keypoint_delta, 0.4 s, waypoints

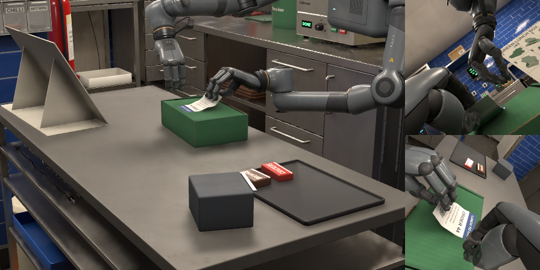R -75 436 1866, 6 99 10, 22 9 -97, 0, tips 16 40 123, 24 51 125, 6 50 124, -13 51 121. L 23 457 1826, -74 59 -32, 55 81 23, 0, tips 17 -41 122, 24 -53 124, 6 -53 125, -13 -47 119. Base. Camera 1404, 0 30 95, 100 1 0

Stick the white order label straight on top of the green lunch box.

R527512444498499504500500496t501502499i500499500m500499500r500500500 L500500499t503486494i499511495m500508495r500500500
